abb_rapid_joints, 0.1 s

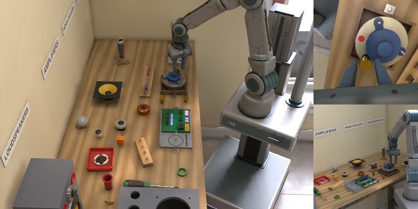R joints 109 12 25 120 -7 48 49, 86 -398 87, 0 -1 -100, 78 -62 1, 34. Torso joints 395. Base. Camera 1470 295 1153, -66 -39 -64, -51 86 0
MoveAbsJ [108.9,11.6,25.2,120.5,-6.7,48.5,48.8], vmax, fine, tool0;
g_MoveTo 33.5;
Set_torso [395.2];
Set_base [0.0,0.0,0.0];

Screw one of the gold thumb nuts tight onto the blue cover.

MoveAbsJ [113.6,12.2,30.6,120.4,-8.8,48.8,23.4], vmax, fine, tool0;
Set_base [0.1,0.0,0.0];
